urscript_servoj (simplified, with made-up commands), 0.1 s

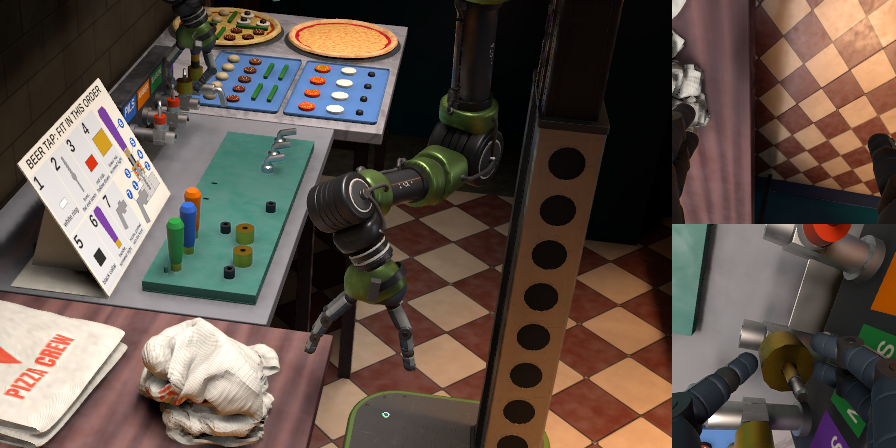R joints 12 51 30 -15 -102 -35, 696 -365 130, 21 9 -97, 90 37 23, 40, tips 0 -29 145, 12 29 147, -12 28 146. L joints 60 -13 115 -36 -110 -66, 183 516 103, 10 17 -98, -100 -1 -10, 126, tips 0 75 145, 12 -74 147, -12 -74 147. Torso joints 749. Base. Camera 107 1697 994, 9 -86 -50, -99 -14 6
right: servoj([0.2175, 0.8847, 0.5201, -0.2614, -1.7881, -0.6190])
right: rq_move(174)
right: set_thumb([0.000, -0.029, 0.145])
right: set_index([0.012, 0.029, 0.147])
right: set_middle([-0.012, 0.028, 0.146])
left: servoj([1.0456, -0.2192, 2.0040, -0.6266, -1.9224, -1.1494])
left: rq_move(0)
left: set_thumb([0.000, 0.075, 0.145])
left: set_index([0.012, -0.074, 0.147])
left: set_middle([-0.012, -0.074, 0.147])
set_torso([0.749])
set_base([0.000, 0.000, 0.0000])

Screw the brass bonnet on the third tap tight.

right: servoj([0.2035, 0.8327, 0.6215, -0.4369, -1.6298, -1.1862])
right: set_thumb([0.000, -0.028, 0.145])
right: set_middle([-0.012, 0.027, 0.146])
set_base([0.000, 0.000, -0.0001])
